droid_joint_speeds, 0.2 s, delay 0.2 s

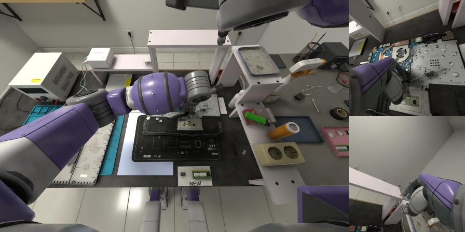R joints 146 37 -100 137 54 -109 114, 481 -124 336, 38 -16 -91, 84 -34 42, 24, tips 15 28 124, 24 67 125, 6 66 125, -10 40 66. L joints 84 10 -80 101 42 -103 112, 408 -69 29, -33 -21 -92, -80 -46 39, 0, tips 15 -41 105, 19 -58 108, 6 -45 62, -10 -44 55. Torso joints 380. Base. Head 0 63. Camera 165 0 499, 45 0 -89, 0 -100 0

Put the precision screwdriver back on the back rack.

[0.00, 0.00, 0.00, 0.00, 0.00, 0.00, 0.00, 0.75, 0.000, 0.000, 0.000, 0.000, 0.000, 0.000, 0.000, 0.000, 0.000, 0.000, 0.000, 0.000, 0.00, 0.00, 0.00, 0.00, 0.00, 0.00, 0.00, 1.00, 0.000, 0.000, 0.000, 0.000, 0.000, 0.000, 0.000, 0.000, 0.000, 0.000, 0.000, 0.000, 0.000, 0.000, 0.000, 0.00, 0.00, 0.00]
